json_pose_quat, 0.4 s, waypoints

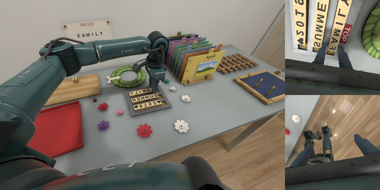R 319 -269 1134, 0 0 -100, 0 -100 0, 110. L 527 141 841, -1 2 -100, 79 61 1, 30. Base. Head 21 46. Camera 105 29 1236, 65 25 -71, 36 -93 0
{"right": {"position": [0.319, -0.269, 1.134], "rotation": [0.000, 1.000, 0.000, 0.000], "gripper": 0.110}, "left": {"position": [0.527, 0.141, 0.841], "rotation": [0.006, -0.441, -0.897, -0.006], "gripper": 0.030}, "base": [0.000, 0.000, 0.000], "head": [0.368, 0.796]}

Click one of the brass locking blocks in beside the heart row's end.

{"right": {"position": [0.318, -0.269, 1.135]}, "left": {"position": [0.515, 0.173, 0.893], "rotation": [0.005, -0.445, -0.895, -0.006]}, "head": [0.365, 0.795]}
